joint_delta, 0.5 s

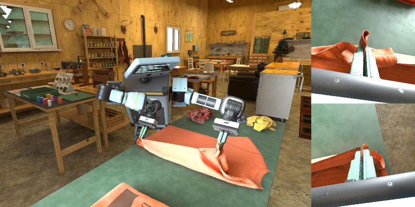R joints 138 -6 -104 109 75 -102 143, 432 28 866, 56 -31 -77, -49 -87 0, 4. L joints 90 70 -40 91 91 -64 -16, 623 436 943, 62 -36 -70, -50 -86 0, 4. Torso joints 315. Base. Camera 1402 252 1374, -95 -13 -29, -14 99 -2

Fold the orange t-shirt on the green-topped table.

R488473499499503491528498 L383607510561593631446498 B500500500
